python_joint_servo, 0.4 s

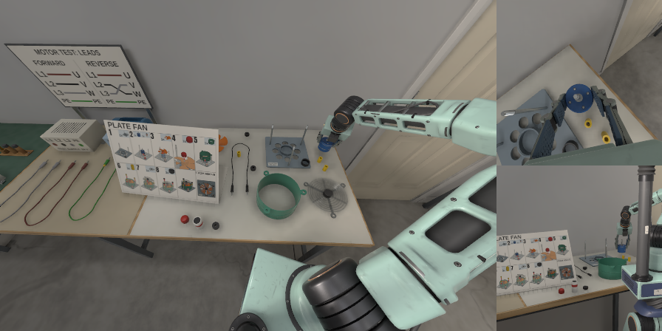R joints 47 55 67 104 -87 48 -112, 652 -25 83, 48 -7 -88, -15 -99 -1, 57. Torso joints 362. Base. Camera -8 157 630, 59 19 -79, 30 -95 0
arm.servo_j([0.815, 0.958, 1.167, 1.817, -1.526, 0.834, -1.952])
arm.gripper.move(0.057)
torso.move(0.362)
base.move(0.000, 0.000, 0.000)

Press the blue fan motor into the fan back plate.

arm.servo_j([0.653, 0.822, 1.211, 1.966, -1.498, 0.980, -1.543])
arm.gripper.move(0.044)
